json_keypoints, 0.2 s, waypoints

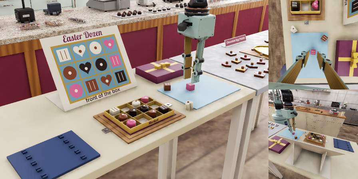R 624 -442 70, 0 0 -100, -15 -99 0, 38. Base. Camera 1464 247 503, -56 -71 -42, -78 62 0
{"arm": {"points": [623.8, -441.9, 190.5, 628.8, -412.6, 70.6, 619.8, -470.4, 70.4]}, "base": [0.0, 0.0, 0.000]}

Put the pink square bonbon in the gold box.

{"arm": {"points": [623.9, -441.7, 180.9, 628.7, -412.5, 61.0, 619.7, -470.3, 60.8]}, "base": [0.1, 0.1, 0.000]}
